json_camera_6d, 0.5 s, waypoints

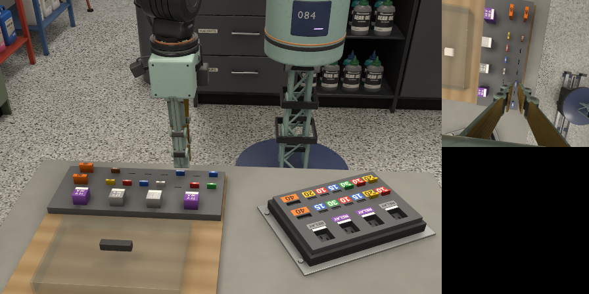R -82 16 1032, 1 83 55, 7 -55 83, 16. Base. Camera 659, 0 -84 -55
{"arm": {"position": [-0.082, 0.016, 1.032], "rotation": [-0.998, -0.025, 0.062, 0.066, -0.550, 0.832], "gripper": 0.016}, "base": [0.000, 0.000, 0.000]}

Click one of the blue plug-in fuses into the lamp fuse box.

{"arm": {"position": [-0.088, 0.026, 1.039], "rotation": [-0.997, -0.035, 0.064, 0.073, -0.548, 0.833], "gripper": 0.016}, "base": [0.000, 0.000, 0.000]}
